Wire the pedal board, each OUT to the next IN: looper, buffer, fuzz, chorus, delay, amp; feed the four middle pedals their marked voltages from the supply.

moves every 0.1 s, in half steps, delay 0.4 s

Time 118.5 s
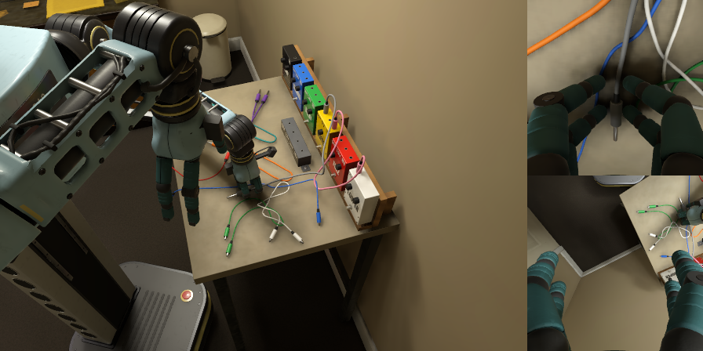C551 R470611339500600500522500597112t519434631i519566631m481566631r481434631e427570278 L480718414505600502539500408015t518514631i519483631m481484631r481516631e419659463

Lt500495500r500501500
Lt500495500
Lt500495500
Lt500495500
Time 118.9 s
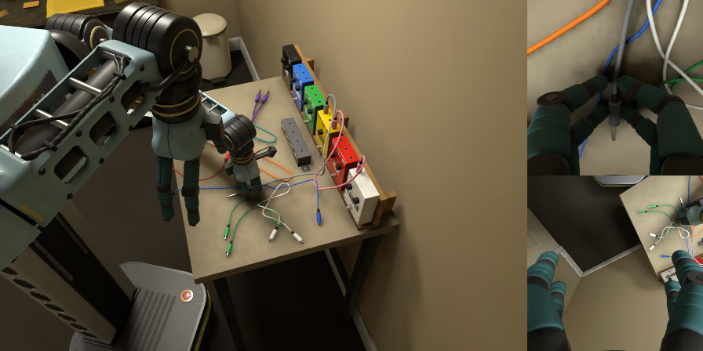C551 R470611339500600500522500597112t519434631i519566631m481566631r481434631e427570278 L480718414505600502538500408007t518508631i519485631m481486631r481513631e420659463

Lt500498499i500503499m500503499r500497499
Lt500495497i500510497m500510497r500490497
Lt500492495i500516494m500516494r500484494
L498500500t500490494i500517493m500517493r500483493
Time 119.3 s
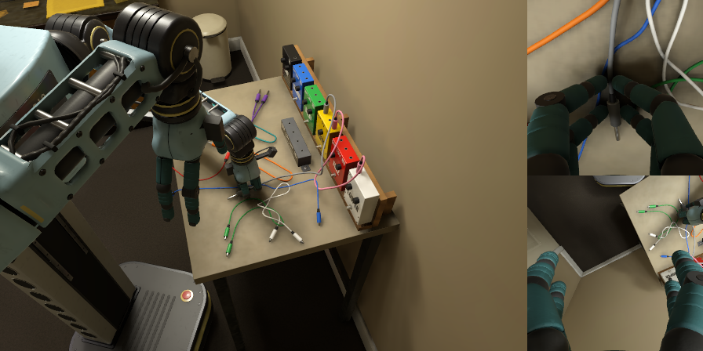C551 R470611339500600500522500597112t519434631i519566631m481566631r481434631e427570278 L480718414505600502538500408002t518503631i519484631m481485631r481513631e420659463

Lt500490495
hold
hold
L498484500503502494500t500487493i500521491m500520491r500480491
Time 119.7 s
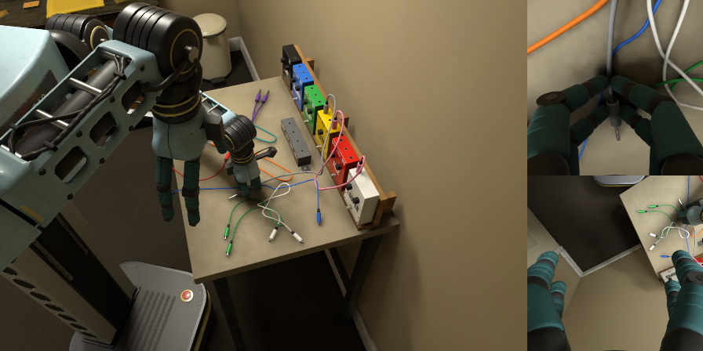C551 R470611339500600500522500597112t519434631i519566631m481566631r481434631e426570278 L480718413505600502538500408000t518503631i519486630m481487630r481511630e419659463

L498466498506504487500i500522490m500521490r500479489e500488514
L496450496509506475500t500486492m500522490e490488519
L496440496514508463500e475498511
L498434496517510458500e460510502
L503428494517512454500e453520491
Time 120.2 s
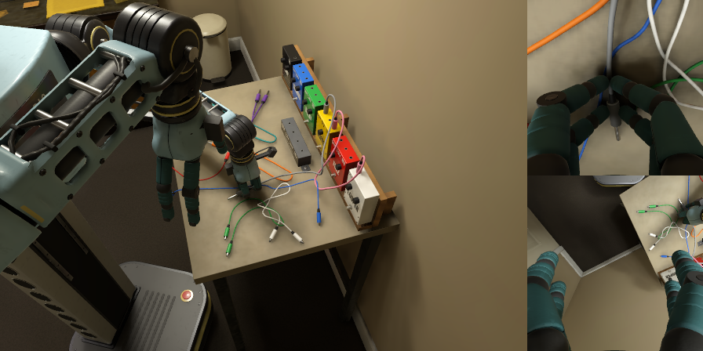C551 R471611339500600500522500597112t519434631i519566631m481566631r481434631e426570278 L480717414506600502538500407000t518503631i519486630m481487630r481511630e419658463

L507424495517512452500e449522484
L511424495518512450500e448524480
L516424498518512450500e446522478
L520426498518512450500e456516483
